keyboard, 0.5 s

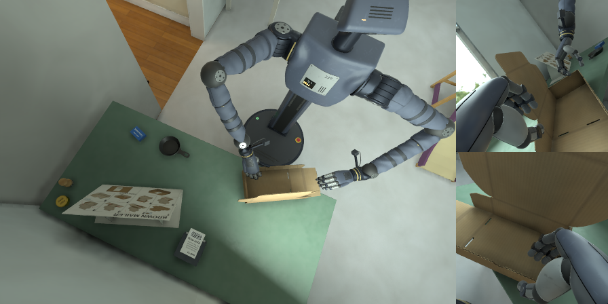R 213 1091 239, 40 91 11, 12 7 -99, 43, tips 15 18 124, 20 76 125, 4 76 125, -12 77 122, -28 79 110. L 513 1055 173, -65 74 -15, 72 67 17, 26, tips 15 -26 124, 21 -68 125, 4 -67 125, -12 -68 122, -28 -70 109. Base. Camera 1981, 5 96 28, 100 -5 0

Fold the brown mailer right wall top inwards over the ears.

R> d11 f48 w5 x14 thumb 0 7 0 index 1 -7 0 middle 0 -9 0 ring 0 -11 0 little 0 -7 0 L> x1
